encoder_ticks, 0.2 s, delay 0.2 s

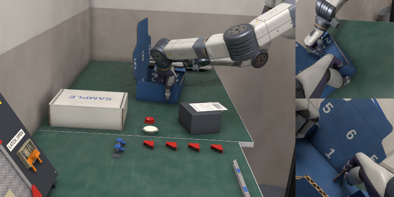R joints 7 11 -29 95 -39 -43 47, 603 -132 49, 55 -15 -82, 84 7 54, 0, tips 6 47 119, 17 50 125, 6 45 63, -10 43 56, -22 42 51. L joints 59 24 -78 65 96 -67 -75, 554 78 29, 3 11 -99, 28 95 11, 7, tips 17 -33 124, 21 -53 125, 4 -55 124, -12 -60 121, -27 -52 109. Torso joints 771. Camera 615 1524 520, 2 -94 -33, -100 -3 5
2129,2173,1715,3132,1600,1563,2578,0,6,47,119,17,50,125,6,45,63,-10,43,56,-22,42,51,2724,2317,1157,2787,3135,1289,1196,7,17,-33,124,21,-53,125,4,-55,124,-12,-60,121,-27,-52,109,771

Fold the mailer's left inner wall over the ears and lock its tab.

2161,2239,1680,3182,1783,1499,2462,0,6,44,119,17,53,125,6,45,63,-10,44,55,-21,41,52,2723,2314,1157,2783,3136,1291,1192,0,16,-40,122,20,-48,123,4,-56,124,-12,-62,122,-27,-53,109,771
